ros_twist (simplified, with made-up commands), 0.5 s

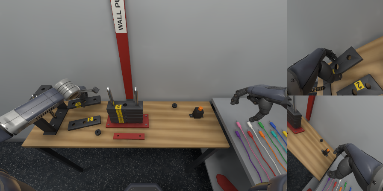R 373 -364 1051, 0 1 -100, 97 26 0, 63, tips 15 8 124, 24 86 126, 7 86 126, -10 40 66, -22 39 59. L 568 347 867, -1 16 -99, -97 -22 -2, 49, tips 15 -13 125, 25 -77 125, 7 -77 126, -10 -40 58, -21 -41 53. Base. Head 0 48. Camera 113 1 1416, 67 0 -74, 0 -100 0

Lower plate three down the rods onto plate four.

right_twist: {linear: {x: 0.001, y: 0.000, z: 0.000}, angular: {x: 0.00, y: 0.00, z: 0.00}}
right_gripper: {position: 0.063}
right_thumb: {thumb_x: 0.000, thumb_y: 0.000, thumb_z: 0.000}
right_index: {index_x: 0.000, index_y: 0.000, index_z: 0.000}
right_middle: {middle_x: 0.000, middle_y: 0.000, middle_z: 0.000}
right_ring: {ring_x: 0.000, ring_y: 0.000, ring_z: 0.000}
right_little: {little_x: 0.000, little_y: 0.000, little_z: 0.000}
left_twist: {linear: {x: -0.031, y: -0.107, z: 0.218}, angular: {x: 0.00, y: 0.00, z: -0.14}}
left_gripper: {position: 0.034}
left_thumb: {thumb_x: 0.000, thumb_y: 0.000, thumb_z: 0.000}
left_index: {index_x: 0.000, index_y: 0.000, index_z: 0.000}
left_middle: {middle_x: 0.000, middle_y: 0.000, middle_z: 0.000}
left_ring: {ring_x: 0.000, ring_y: -0.001, ring_z: -0.003}
left_little: {little_x: 0.000, little_y: -0.002, little_z: -0.001}
cmd_vel: {linear: {x: 0.000, y: 0.000}, angular: {z: 0.000}}
head: {pan: 0.00, tilt: 0.00}
